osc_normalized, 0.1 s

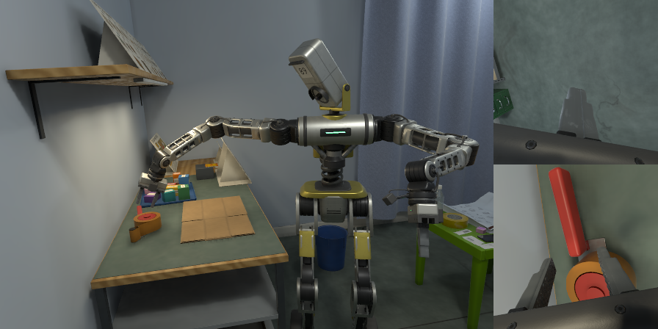R 215 -797 94, 6 -45 -89, -45 78 -42, 53. L 610 185 116, 41 -3 -91, -91 6 -41, 0. Base. Camera 1436 -91 556, -95 -20 -23, -19 98 -6

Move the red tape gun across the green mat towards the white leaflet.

[-0.001, -0.041, -0.071, -0.003, -0.013, -0.003, 0.07, 0.000, 0.000, 0.000, 0.000, 0.000, 0.000, 1.00, 0.000, 0.000, 0.000]
